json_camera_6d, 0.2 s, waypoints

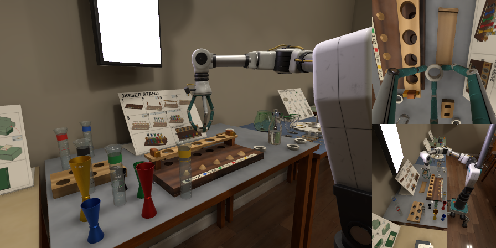R 73 19 867, 4 98 21, -15 -20 97, 43, tips 0 -27 198, 25 15 199, -24 14 199. Base. Camera 308, -3 -98 -21
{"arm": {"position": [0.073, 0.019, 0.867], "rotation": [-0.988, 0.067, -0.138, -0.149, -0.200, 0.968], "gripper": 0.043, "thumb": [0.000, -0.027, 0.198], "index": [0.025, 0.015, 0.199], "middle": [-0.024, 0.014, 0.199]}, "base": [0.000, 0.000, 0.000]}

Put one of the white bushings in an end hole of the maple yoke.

{"arm": {"position": [0.023, 0.033, 0.809], "rotation": [-0.988, 0.061, -0.141, -0.150, -0.203, 0.968], "gripper": 0.029, "thumb": [0.000, -0.008, 0.193], "index": [0.000, 0.000, 0.191], "middle": [0.001, -0.001, 0.190]}, "base": [-0.001, -0.001, 0.000]}
